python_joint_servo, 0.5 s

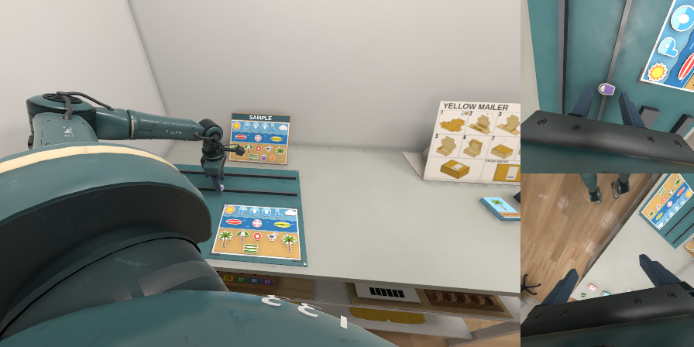R joints 152 16 -122 76 -32 99 -132, 408 -85 505, 0 0 -100, 0 100 0, 110. L joints 30 90 -55 97 -93 66 -42, 342 521 45, 0 -1 -100, -76 -65 0, 45. Torso joints 467. Base. Head 45 42. Camera 88 59 548, 53 52 -67, 71 -71 0
right.servo_j([2.652, 0.272, -2.130, 1.335, -0.559, 1.722, -2.308])
right.gripper.move(0.110)
left.servo_j([0.531, 1.564, -0.959, 1.688, -1.625, 1.146, -0.735])
left.gripper.move(0.045)
torso.move(0.467)
base.move(0.000, 0.000, 0.000)
head.move(0.785, 0.735)

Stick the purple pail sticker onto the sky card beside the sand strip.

right.servo_j([2.653, 0.273, -2.130, 1.337, -0.559, 1.722, -2.308])
left.servo_j([0.515, 1.533, -0.971, 1.650, -1.643, 1.119, -0.745])
